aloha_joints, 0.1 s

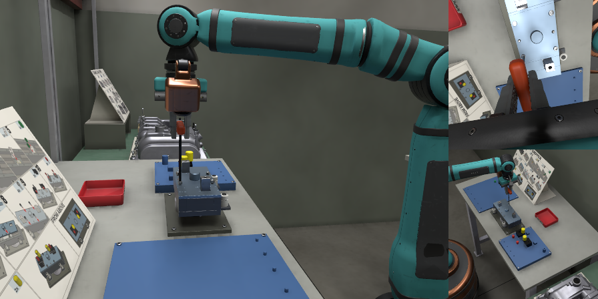R joints 2 -5 91 0 93 -106, 603 -21 1090, 0 0 -100, -97 -24 0, 17. Camera 450 753 1241, 7 -97 -23, -100 -8 3
[0.040, -0.084, 1.593, 0.004, 1.628, -1.855, 0.16]

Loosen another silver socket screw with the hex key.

[0.037, -0.084, 1.593, -0.003, 1.626, -2.442, 0.00]
